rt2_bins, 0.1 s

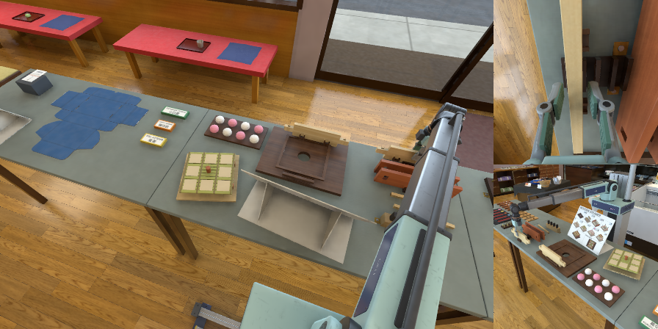R 919 -287 71, 1 0 -100, -100 -2 -1, 34. Base. Camera 25 195 886, 57 20 -79, 33 -94 0

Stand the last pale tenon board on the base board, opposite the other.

0 128 128 128 128 128 128 255 128 128 128
